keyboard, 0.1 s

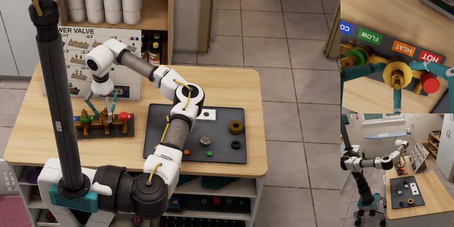R -244 1423 1300, 0 100 0, 99 0 -11, 50, tips 0 -31 199, 28 15 199, -27 16 199. Base. Camera 1495, 1 74 68, 100 -1 0

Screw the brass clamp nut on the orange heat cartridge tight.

> e13 x15
